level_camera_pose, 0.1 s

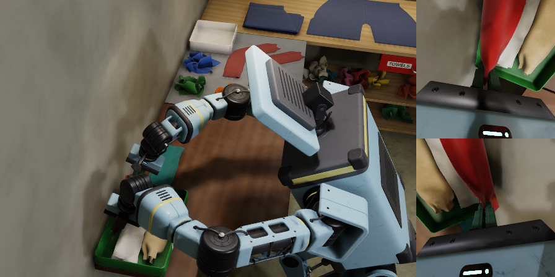R -206 1245 1196, -38 92 5, -91 -38 19, 4. L -242 1248 989, -35 93 9, 91 36 -18, 10. Base. Camera 1387, 2 67 75, 100 -3 0
R448811549462592505409462519004 L439812497465593509591536482010 B500500500

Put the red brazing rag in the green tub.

R447816549462592505409462519006 L439816497465593509591536482005
